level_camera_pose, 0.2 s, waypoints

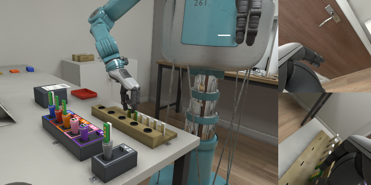R -25 257 681, 0 100 0, 69 0 -72, 8, tips 15 31 124, 16 63 125, 6 43 74. L 207 3 437, 0 100 0, 39 0 92, 96, tips 15 12 123, 21 -106 124, 4 -106 125. Base. Camera 313, 1 28 96, 100 -4 0
R494564420500600500569500428008t500500500i500500500m500500500 L552501359500600500539500592096t500500500i500500500m500500500 B500500500

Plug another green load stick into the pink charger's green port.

R494564420500600500569500428001t501505500i500496501
